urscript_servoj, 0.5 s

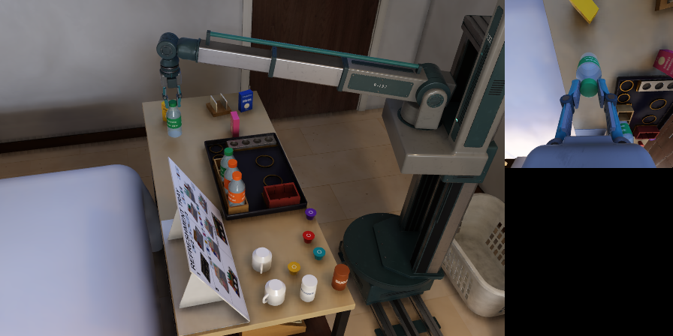R joints 2 97 222 227 0 -97 -106, 952 -37 168, 0 0 -100, -97 -24 0, 29. Torso joints 602. Base. Camera 703 1532 1225, -3 -75 -66, -100 0 4
servoj([0.0409, 1.6853, 0.222, 0.227, 0.0019, -1.6873, -1.8544])
rq_move(179)
set_torso([0.602])
set_base([0.000, 0.000, 0.0000])

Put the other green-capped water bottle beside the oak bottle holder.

servoj([-0.0620, 1.7720, 0.184, 0.189, 0.0019, -1.7735, -1.7522])
rq_move(195)
